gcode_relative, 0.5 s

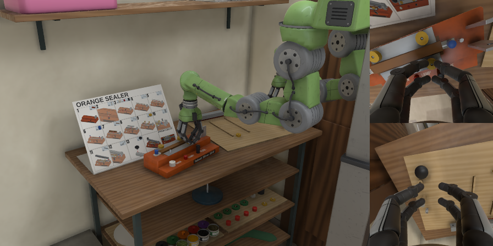R 421 -359 135, 0 0 -100, 43 90 0, 28, tips 18 -22 146, 18 22 146, -18 22 147, -18 -22 147. L 531 180 89, 0 0 -100, -37 -93 0, 9, tips 18 12 146, 18 -13 146, -18 -8 144, -18 9 144. Base. Camera -373 1157 716, 64 -67 -38, -73 -69 -1

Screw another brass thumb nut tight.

T1 G91 G1 X0.0 Y-0.1 Z0.0
T2 G91 G1 X3.2 Y-13.3 Z4.8 A0.1 B-0.1 C59.6 S15.4
T2 M100 (thumb) -0.2 4.8 1.4
T2 M100 (index) 0.0 -6.2 2.2
T2 M100 (middle) 0.0 -5.8 1.6
T2 M100 (ring) 0.0 5.6 1.8
